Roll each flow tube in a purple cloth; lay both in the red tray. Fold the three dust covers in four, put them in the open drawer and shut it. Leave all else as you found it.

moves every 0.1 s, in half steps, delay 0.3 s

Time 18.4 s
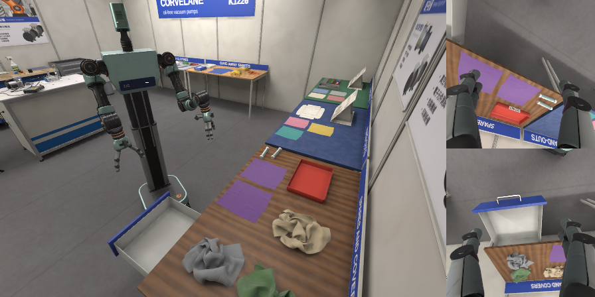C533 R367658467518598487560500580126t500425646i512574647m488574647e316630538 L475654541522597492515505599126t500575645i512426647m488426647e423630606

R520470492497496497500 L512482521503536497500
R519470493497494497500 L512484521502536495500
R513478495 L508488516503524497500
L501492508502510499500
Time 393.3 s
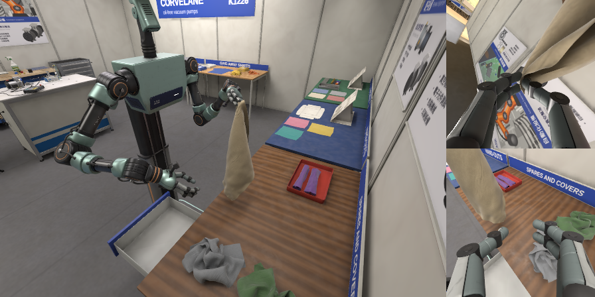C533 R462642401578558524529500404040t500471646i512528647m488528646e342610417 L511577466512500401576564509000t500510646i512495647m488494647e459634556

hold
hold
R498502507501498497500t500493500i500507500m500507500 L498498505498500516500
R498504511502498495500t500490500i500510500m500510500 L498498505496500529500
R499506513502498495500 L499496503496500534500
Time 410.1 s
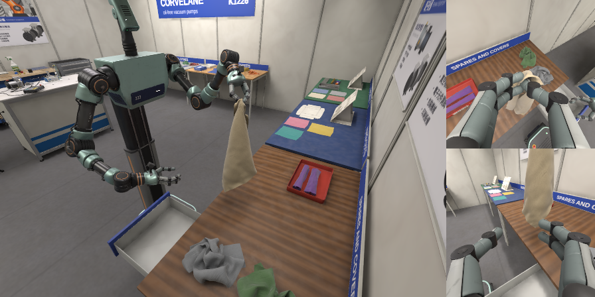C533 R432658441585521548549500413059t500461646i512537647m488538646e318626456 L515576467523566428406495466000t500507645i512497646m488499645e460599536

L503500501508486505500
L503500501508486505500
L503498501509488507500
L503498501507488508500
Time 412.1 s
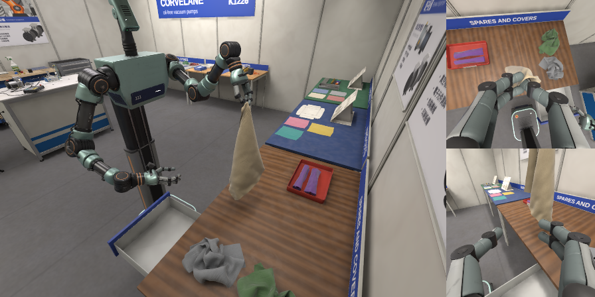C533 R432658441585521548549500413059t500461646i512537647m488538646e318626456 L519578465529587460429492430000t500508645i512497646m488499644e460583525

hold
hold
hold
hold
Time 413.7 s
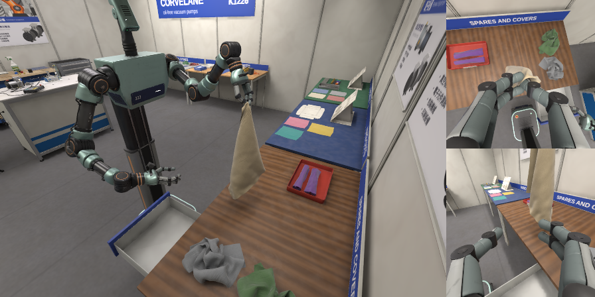C533 R432658441585521548549500413059t500461646i512537647m488538646e318626456 L520578465529587460429492430000t500508645i512497646m488499644e460583525

hold
hold
hold
hold
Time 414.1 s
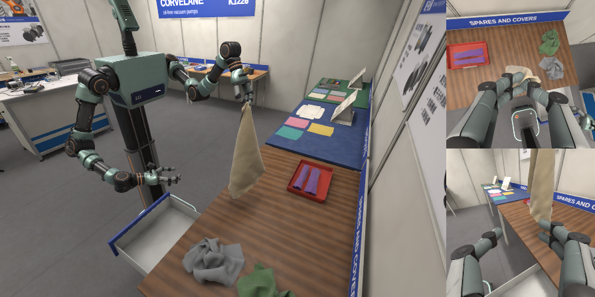C533 R432658441585521548549500413059t500461646i512537647m488538646e318626456 L520578465529587460429492430000t500508645i512497646m488499644e460583525

hold
hold
hold
hold
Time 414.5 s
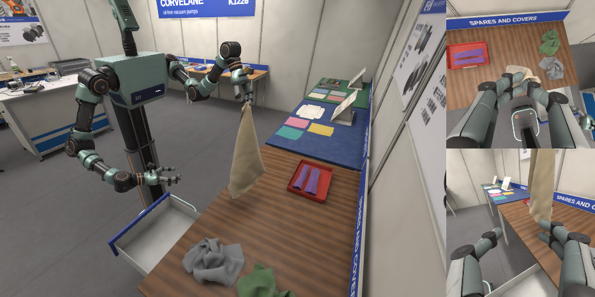C533 R432658441585521548549500413059t500461646i512537647m488538646e318626456 L520578465529587460429492430000t500508645i512497646m488499644e460583525

hold
L501498508497506497500
L502498512492512495500
L506500515491514493500
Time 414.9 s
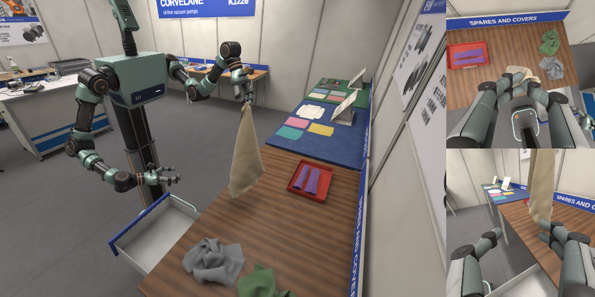C533 R432658441585521548549500413059t500461646i512537647m488538646e318626456 L520578465529587460429492430000t500508645i512497646m488499644e460583525

L506500515491514493500
L505500513489514494500
L505500513489514494500
L505500513490514491500
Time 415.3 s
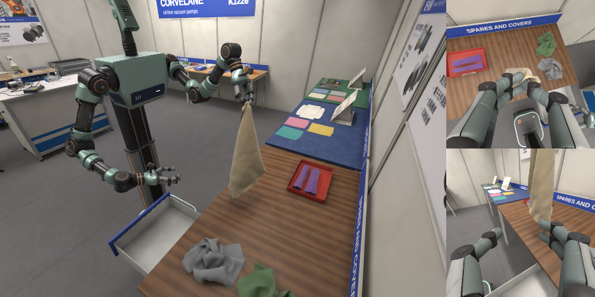C533 R432658441585521548549500413059t500461646i512537647m488538646e318626456 L521578466529583453423492437000t500508645i512497646m488499644e461586527

L504500511491514493500
L505498513491514493500
L505500513491514493500
L505500513489514494500
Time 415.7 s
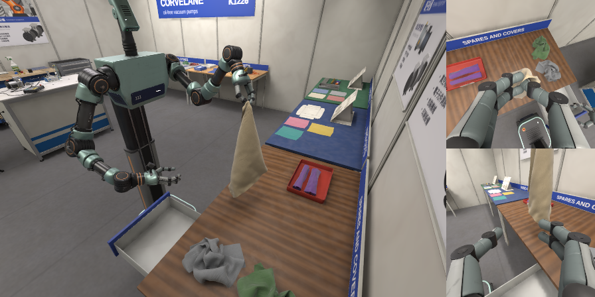C533 R432658441585521548549500413059t500461646i512537647m488538646e318626456 L522578468528578444416492447000t500507645i512497646m488499644e462591532

L505500513489514494500
L505500513490514491500
L504498511490514491500
L504500511491514493500
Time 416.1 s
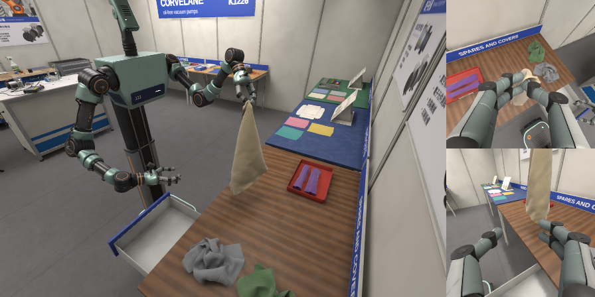C533 R432658441585521548549500413059t500461646i512537647m488538646e318626456 L523578470526572435410493456000t500507645i512497646m488499645e464595537

L505498513491514493500
L505498513489514494500
L505500513489514494500
L504500511491514493500
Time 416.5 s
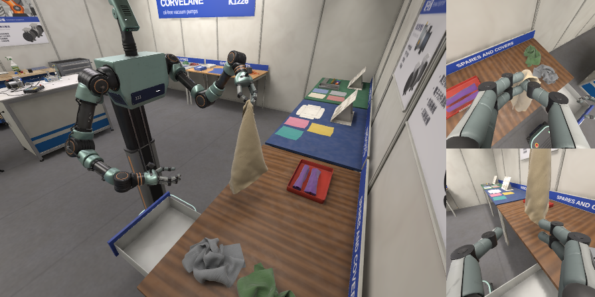C533 R432658441585521548549500413059t500461646i512537647m488538646e318626456 L525578472523566428406496467000t500507645i512498646m488498645e466598543

L504500511491514493500
L507500512488514496500
L508500514487516499500
L508500514487516499500
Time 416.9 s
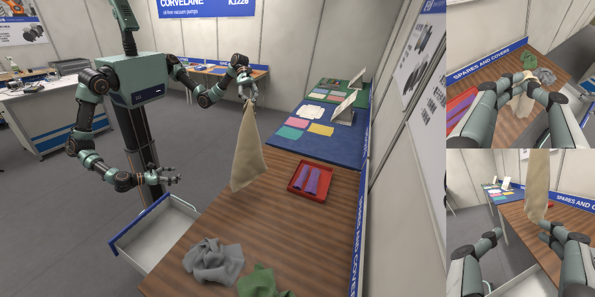C533 R432658441585521548549500413059t500461646i512537647m488538646e318626456 L526578473518559421403499477000t500507645i512498646m488498645e469601549

L508500514487514501500
L508500514487514501500
L507500512487516501500
L507500512486516501500
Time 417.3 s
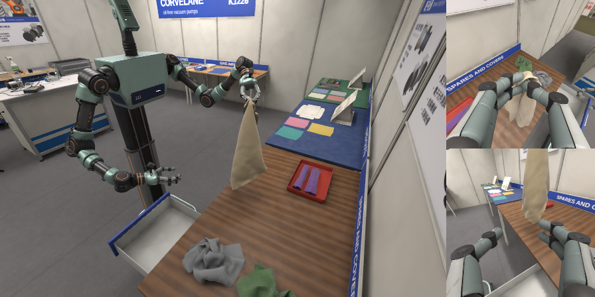C533 R432658441585521548549500413059t500461646i512537647m488538646e318626456 L528579476509551414401499489000t500507645i512498646m488498645e472602556

L507500512486514501500
L508500514487514501500
L507500512487516499500
L507500512487516499500
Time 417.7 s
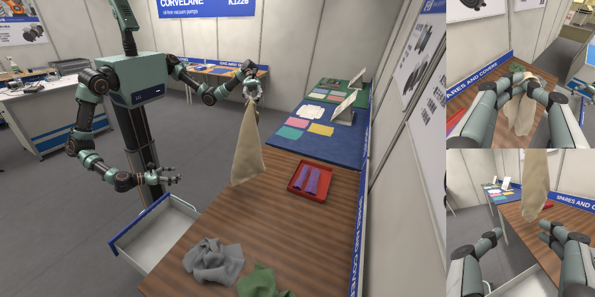C533 R432658441585521548549500413059t500461646i512537647m488538646e318626456 L530579478498542409400497500000t500507645i512498646m488498645e474601562

L507500512487514501500
L507500512487514501500
L507500512487514501500
L506500510487514501500
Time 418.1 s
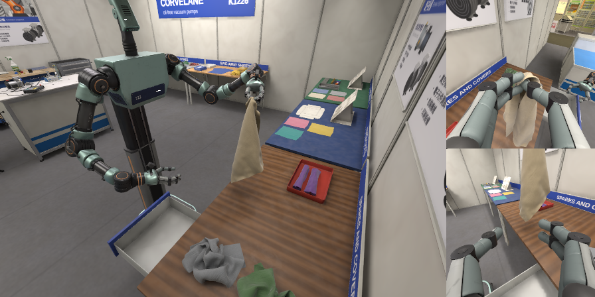C533 R432658442585521548549500413059t500461646i512537647m488538646e318626456 L531579480488533406401498512000t500507645i512498646m488497645e476600566

L507500512487516501500
L507500512487516501500
L506500510487514501500
L503500507
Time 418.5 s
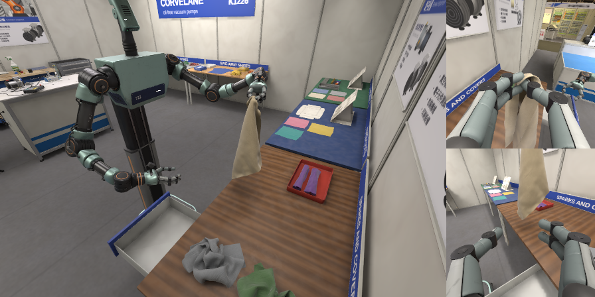C533 R432658442585521548549500413059t500461646i512537647m488538646e318626456 L533580482477524406403499523000t500507645i512498646m488497646e479597567

L498498505497502499500
hold
L496496501
hold
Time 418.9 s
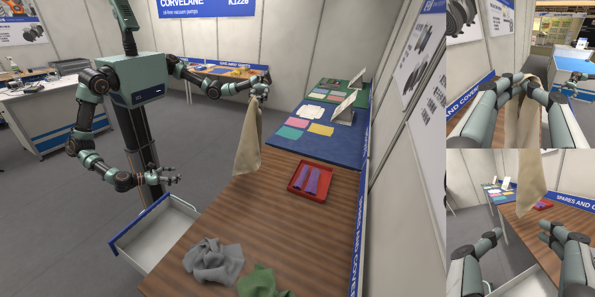C533 R433658441585521548549500413059t500461646i512537647m488538646e318626456 L535580484470517406405500531000t500507645i512498646m488497646e481592567

L496498501
B501500500
L493500503 B502500500
L491498504 B503501500
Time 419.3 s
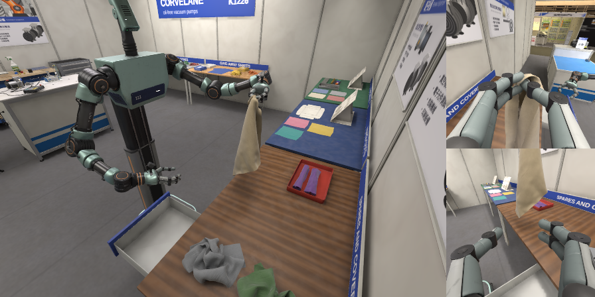C533 R432658442585521548549500413059t500461646i512537647m488538646e318626456 L535580484470517406405500531000t500507645i512498646m488497646e481592567

L491498505 B504501500
L490496508 B505501500
L486498508 B506501500
L483498507500502500500 B507501500
